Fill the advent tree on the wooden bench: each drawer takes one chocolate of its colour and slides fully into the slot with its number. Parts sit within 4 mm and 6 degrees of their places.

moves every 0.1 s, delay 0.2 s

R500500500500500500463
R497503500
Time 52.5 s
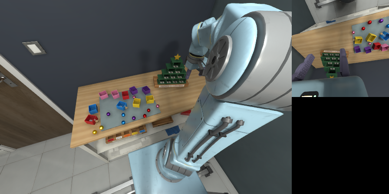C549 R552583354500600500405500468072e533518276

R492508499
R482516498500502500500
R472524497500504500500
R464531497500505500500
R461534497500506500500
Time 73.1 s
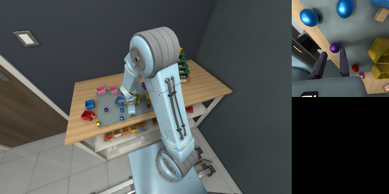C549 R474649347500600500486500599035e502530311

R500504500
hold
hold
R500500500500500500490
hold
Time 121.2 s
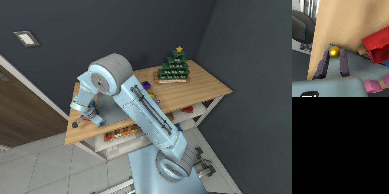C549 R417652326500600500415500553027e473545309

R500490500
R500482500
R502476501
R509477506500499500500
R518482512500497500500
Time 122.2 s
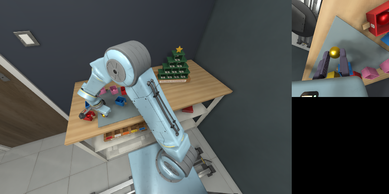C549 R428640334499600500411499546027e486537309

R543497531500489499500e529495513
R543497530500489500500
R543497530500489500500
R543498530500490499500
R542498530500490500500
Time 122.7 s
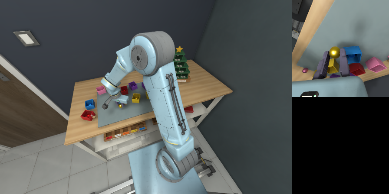C549 R454637352499600500403499525027e502533316

R543497530500489500500
R543498530500489500500
R542498530500489500500
R542499530500489500500
R543499531501490499500
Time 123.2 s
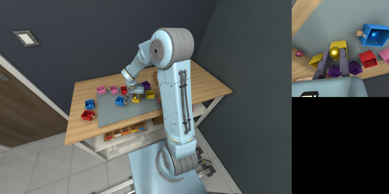C549 R477636368499600499400499505027e515532321

R542500529501490499500
R539501527500492500500
R532504523500495500500e520507513
R519508514500497500500e512506511
R508511506e504505509
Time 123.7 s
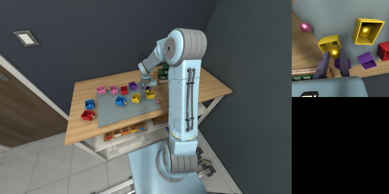C549 R499636384500600500401500488027e526534327

R501507501
R500503500
hold
hold
hold
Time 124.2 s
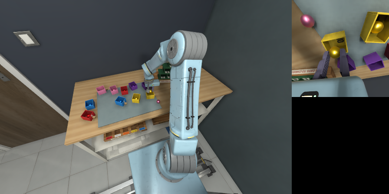C549 R503640387500600500401500486027e529536331

R500504500
R500509500501500500500
R500515500
R500517500
R500518500
R499515499
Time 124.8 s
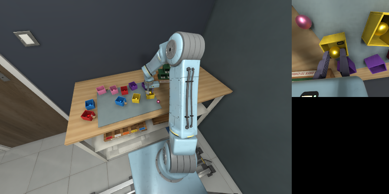C549 R502645387500600501401500486027e529538332

R499510500
R500507500
hold
R500501500500500500510
R500500500500500500503
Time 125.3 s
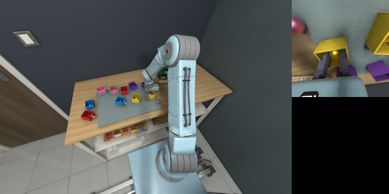C549 R502651386500600501401500486027e528541336

hold
hold
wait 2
R500496500
R499490500
R499481500
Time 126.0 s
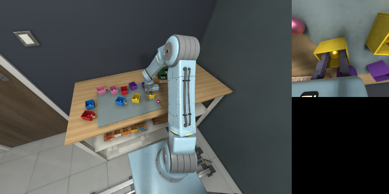C549 R502651386500600501401500486030e528541336

R501475499500499500505
R506476494500498500500
R512481487500496500500
R522489477499493500500
R530494468499491500500
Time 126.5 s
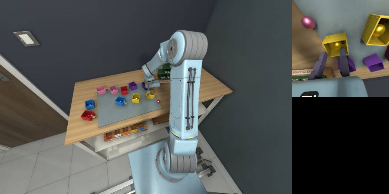C549 R504640385500600501401500484035e529536330

R531500467500491500500
R525504473500492500500
R514510485499495500500
R505512494499498500500
R500509499
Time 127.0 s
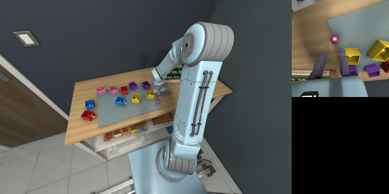C549 R518639370500600500405500470035e536529318

R500503500
hold
hold
hold
R500505500
R500511500
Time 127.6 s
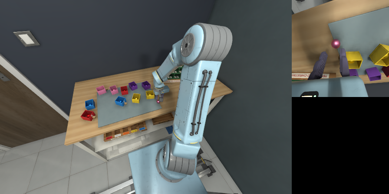C549 R518642369500600500405500469035e537530320

R500517501501499499500
R500519500
R499518500500500500500
R500513500
R500507500
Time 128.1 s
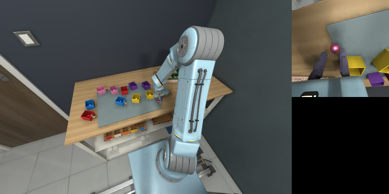C549 R518649370501600501405501468035e536532324

R500503500
R500501500
hold
R500500500500500500490
R500500500
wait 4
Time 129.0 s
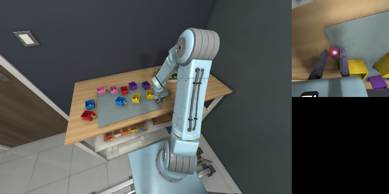C549 R518653370500600500405500468035e535534327

hold
hold
hold
R500500500500500500496
hold
hold
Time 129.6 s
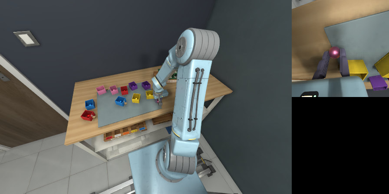C549 R518653370500600500405500468028e535534327

R500496500
R500491500
R500484500
R499478500e505491484
R496477502
R490480505
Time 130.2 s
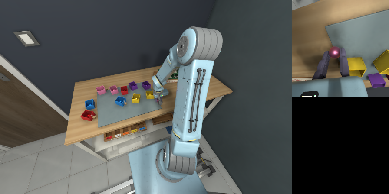C549 R518649370500600500405500468027e536532324

R478485512
R468488517
R461491521
R457493522
R456494522
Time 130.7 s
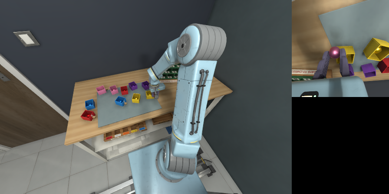C549 R509639374500600500405500468027e534531322

R456494522
R460494521
R464494519
R473496514
R483497508
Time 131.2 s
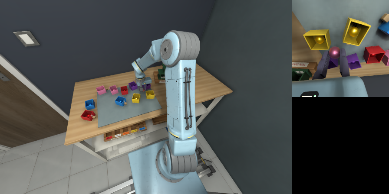C549 R486635386500600500405500468027e523537331

R492499504
hold
hold
hold
B500501500
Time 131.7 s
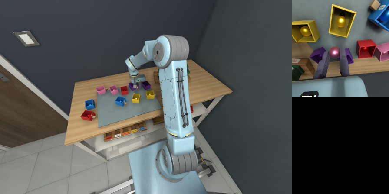C549 R478634390500600500405500468027e518540334

B500508500
B500521500
B499536500
B499548500
B499555500
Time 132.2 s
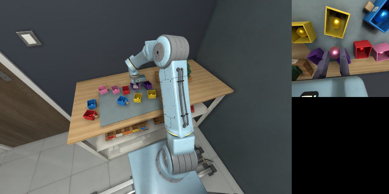C549 R478634390500600500405500468027e518540334

B499555500
B499552500
B499545500
B500532500
B500517500
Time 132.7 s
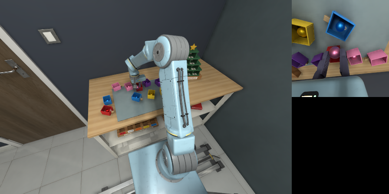C549 R478634390500600500405500468027e521540335

hold
hold
hold
hold
hold
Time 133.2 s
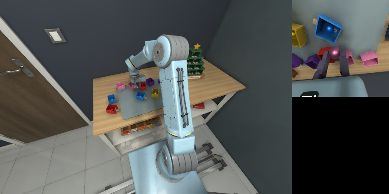C549 R478634390500600500405500468027e518540334

hold
R494500503
R486500508500499500500
R473501515500496500500
R463501520500494500500
R456502523500492500500
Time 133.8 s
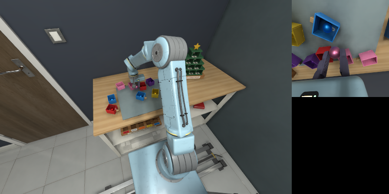C549 R475634392500600500405500468027e517541335

R454502525500491501500
R453503526500491501500
R454504525500492500500
R460505521500493500500
R469507517501495501500
